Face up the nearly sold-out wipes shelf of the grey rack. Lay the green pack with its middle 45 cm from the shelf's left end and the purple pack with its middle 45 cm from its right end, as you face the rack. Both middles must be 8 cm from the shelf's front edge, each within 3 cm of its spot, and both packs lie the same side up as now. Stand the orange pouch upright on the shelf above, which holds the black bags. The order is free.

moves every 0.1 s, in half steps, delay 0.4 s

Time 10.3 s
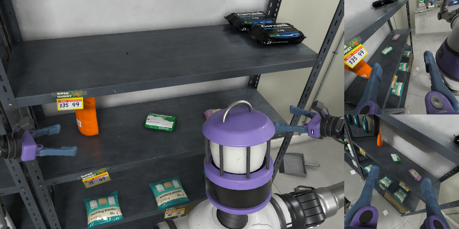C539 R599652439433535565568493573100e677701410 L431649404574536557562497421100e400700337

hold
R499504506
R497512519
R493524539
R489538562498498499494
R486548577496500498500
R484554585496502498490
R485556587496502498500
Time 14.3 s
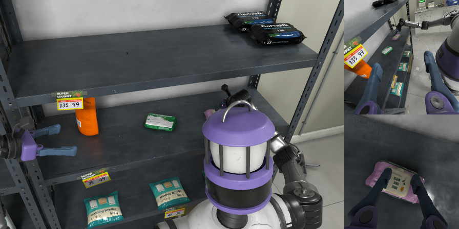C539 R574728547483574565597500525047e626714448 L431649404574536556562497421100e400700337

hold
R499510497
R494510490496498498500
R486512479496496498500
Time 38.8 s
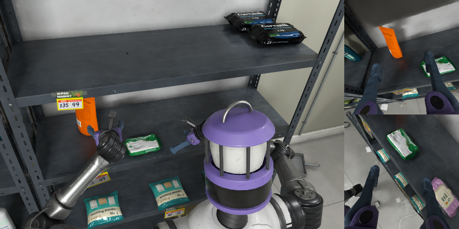C539 R516711466444576534552500586100e616710452 L445686460470539587595500533100e412713372

L487540559506468506500e522410548
L483548566511470508500e533424549
L477552572514474512500e544434553
L473550572514482516500e551444550
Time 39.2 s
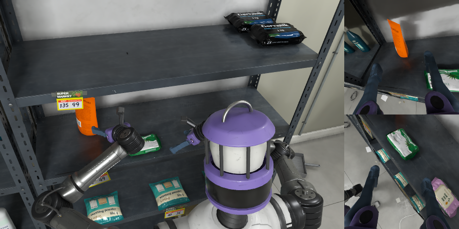C539 R516711466444576534552500586100e616710452 L445692469446538575582500558100e416702383

L472544565516488517500e552456543
L477532547511494513500e539476530
L487522529505498507500e526486519
L495512513503502504500
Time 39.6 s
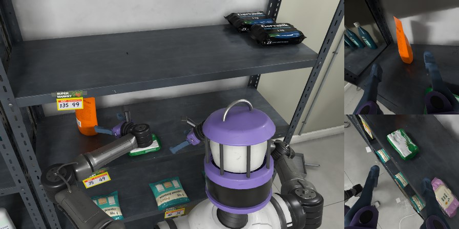C539 R516711466444576534552500586100e616710451 L441702484427527563565500576100e423685395

hold
hold
hold
hold
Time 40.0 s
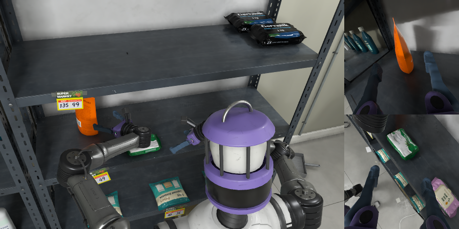C539 R516711466444576534552500586100e616710452 L436708495421512559560500580100e432678402

hold
L500504500
hold
hold
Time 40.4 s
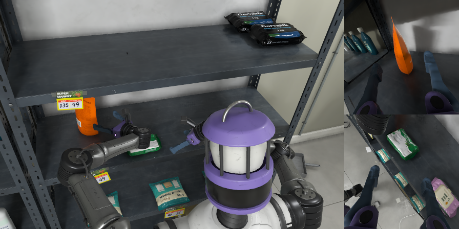C539 R516711466444576534552500586100e616710452 L436709495421512560561500579100e432678402

hold
L493500505
L484500512e505488503
L470502522e511478506
L459500530e514474508
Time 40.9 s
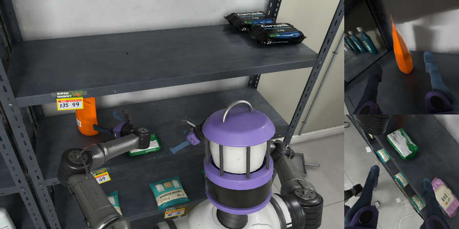C539 R516711466444576534552500586100e616710452 L436709495421512560561500579100e432678402

L453500534e511484506
L451498533
L451500533
L452500535
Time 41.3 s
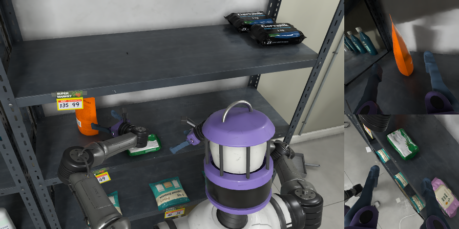C539 R516711466444576534552500586100e616710452 L432709498421512560561500579100e433676403

L454500535
L456500531
L465500522
L478500515
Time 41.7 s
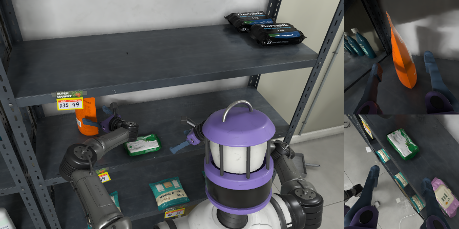C539 R516711466444576534552500586100e616710452 L421709506421512560561500580100e435675403

L491500509
hold
hold
L501500498500500500460
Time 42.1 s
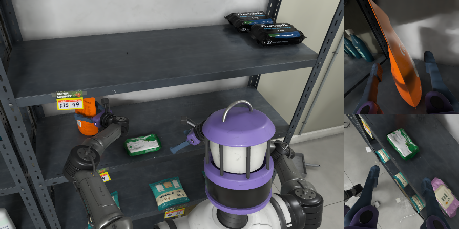C539 R516711466444576534552500586100e616710452 L411709512421512560561500580100e437678405

L500500500500500500460
L500500500500500500460
L500500500500500500460
L500500500500500500460
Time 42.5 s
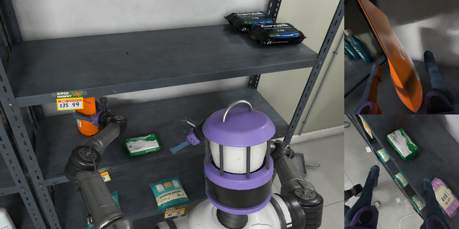C539 R516711466444576534552500586100e616710452 L410709513421512560561500579100e437679405

L500500500500500500460
hold
hold
hold
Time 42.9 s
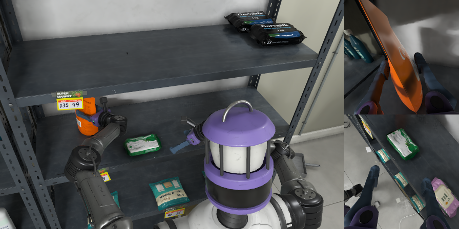C539 R516711466444576534552500586100e616710452 L410709513421512560561500579054e437679405

hold
L500498500500500500492
L500496500
L501486498500500500496
L502474496
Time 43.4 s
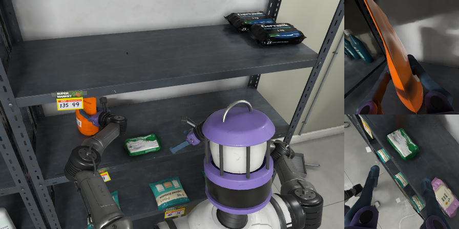C539 R516711466444576534552500586100e616710452 L410709513421512560561500579025e437679405

L504456488
L507442479
L508448477
L506466480
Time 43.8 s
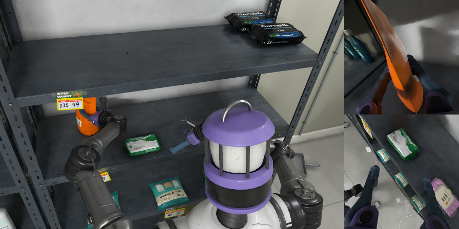C539 R516711466444576534552500586100e616710452 L410708513421513560561500579022e437678405

L503484490
hold
L501496498
hold
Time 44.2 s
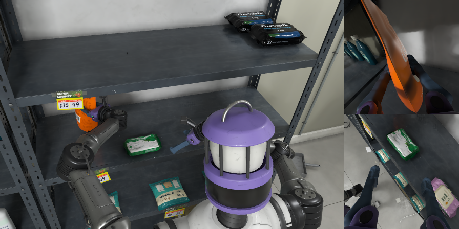C539 R516711466444576534552500586100e616710452 L412699509421513560561500579023e433672402

hold
hold
hold
hold
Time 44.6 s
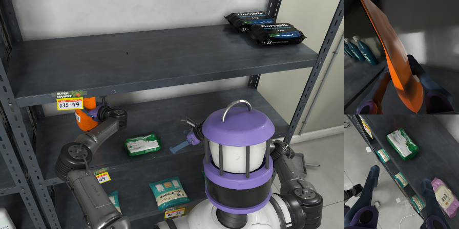C539 R516711466444576534552500586100e616710452 L412698509421513560561500579023e432671401

L503494486
L504494468502498501500
L500490441e466474466
L500488419500496500500
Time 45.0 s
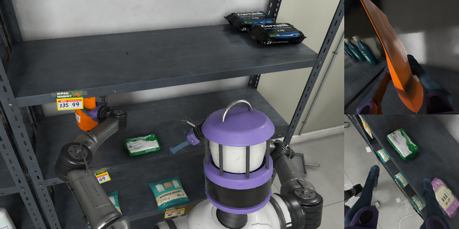C539 R516711466444576534552500586100e616710452 L412698509421512560561500579023e432671401

L500486402
L502486394500496500500
L503486393
L503486393500494500500e459484437
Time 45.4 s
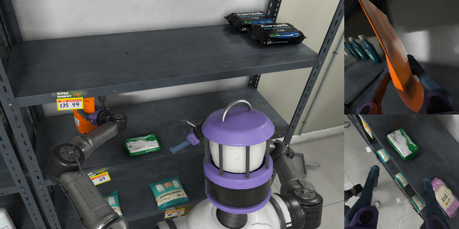C539 R516711466444576534552500586100e616710452 L412697499421512560560500580023e428668397

L501486392e464486435
L501488392499494502500e465492434
L502488394e468498433
L502482394500496500500e470500429
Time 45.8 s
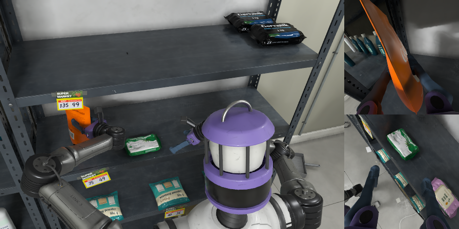C539 R516711466444576534552500586100e616710452 L412695476420512558559500581023e416664383

L502472394502496501500e473500424
L504460400502496501500e479500425
L504444412500496500500e483498425
L504426425
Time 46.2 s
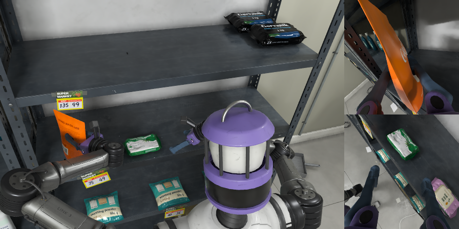C539 R516711466444576534552500586100e616710452 L413693453418513556556500583023e408662367

L504408446
L505398464
L506392480e506472476
L505390491501500503500e509464482
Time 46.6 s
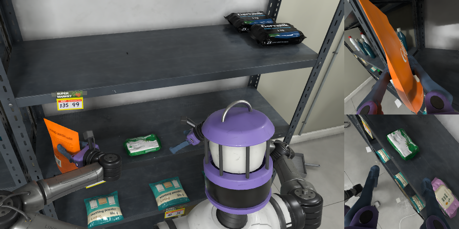C539 R516711466444576534552500586100e616710452 L413684432417513554555500584023e402662350

L505388496501502503500e513464489
L506390497e513464493
L505390498502502501500e514462499
L505390498502502501500e516462500
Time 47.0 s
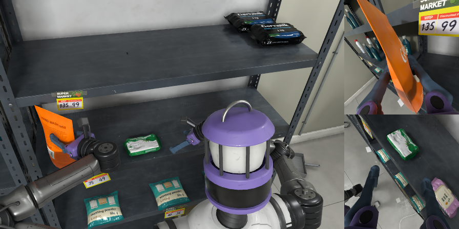C539 R516711466444576534552500586100e616710452 L414662425417513554554500584023e402659340

L506390497e518460500
L505390498501502503500e521458502
L505390503e526456507
L505394512500502500500e528456515
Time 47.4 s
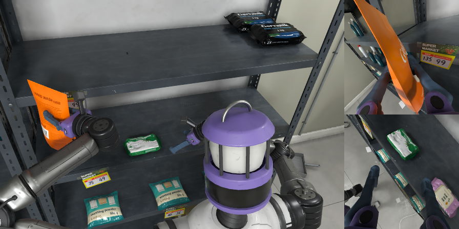C539 R516711466444576534552500586100e616710452 L415638425418513555556500583023e405651339

L502404535502504501500e531456528
L497420560e535458541
L492446582e535468553
L491472597e533478561
